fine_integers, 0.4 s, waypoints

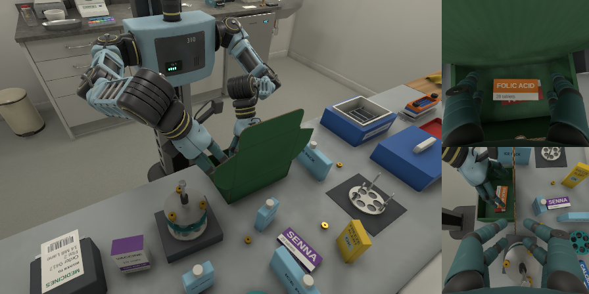R 621 -158 1051, 2 53 -85, 100 -3 0, 24, tips 19 -20 131, 19 20 131, -19 20 131, -19 -20 131. L 570 12 913, 48 -7 -87, -14 -99 1, 112, tips 19 64 132, 19 -64 131, -19 -64 132, -19 64 131. Base. Camera 942 -347 1430, -61 40 -68, 52 85 3
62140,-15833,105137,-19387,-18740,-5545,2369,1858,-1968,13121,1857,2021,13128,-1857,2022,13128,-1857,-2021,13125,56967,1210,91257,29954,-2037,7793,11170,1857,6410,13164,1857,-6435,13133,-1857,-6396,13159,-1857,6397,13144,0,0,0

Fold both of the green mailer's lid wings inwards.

62138,-15820,105141,-19401,-18741,-5515,2357,1858,-1991,13127,1857,2010,13133,-1857,2011,13133,-1857,-2010,13131,55042,7120,99442,29289,-5423,7299,7554,1857,4380,13153,1857,-4434,13140,-1857,-4552,13170,-1857,4394,13154,8,21,0
